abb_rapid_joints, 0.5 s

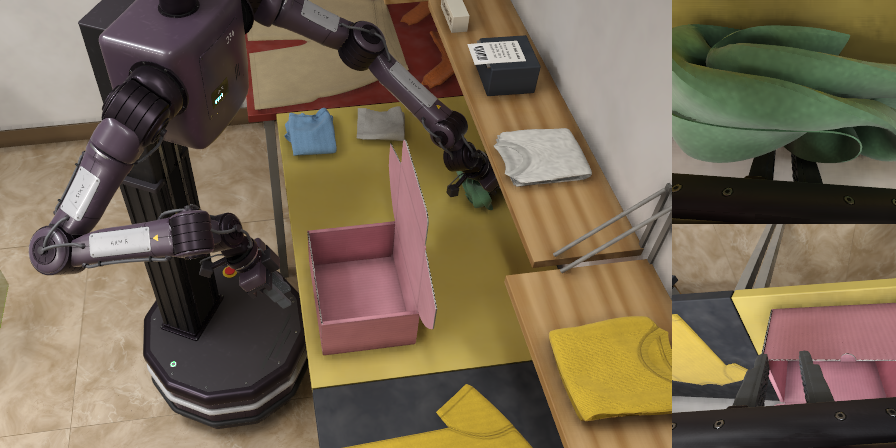R joints -28 42 24 137 -75 -40 70, 378 -287 170, 51 12 -85, -43 89 -13, 31. L joints 61 21 -93 35 -25 -39 130, 721 345 17, 56 46 -69, -64 77 -1, 14. Torso joints 807. Base. Camera 811 -1070 1397, -25 61 -75, 93 37 -1
T_ROB_R: MoveAbsJ [-28.5,41.8,24.5,137.1,-75.2,-40.1,69.6], vmax, fine, tool0;
T_ROB_R: g_MoveTo 30.5;
T_ROB_L: MoveAbsJ [60.8,21.0,-92.9,35.1,-25.5,-39.4,129.6], vmax, fine, tool0;
T_ROB_L: g_MoveTo 14.3;
Set_torso [807.1];
Set_base [0.0,0.0,0.0];

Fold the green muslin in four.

T_ROB_R: MoveAbsJ [-28.4,41.9,24.4,137.1,-75.3,-40.1,69.8], vmax, fine, tool0;
T_ROB_L: MoveAbsJ [60.6,22.0,-93.0,36.2,-25.6,-39.2,129.5], vmax, fine, tool0;
T_ROB_L: g_MoveTo 3.7;
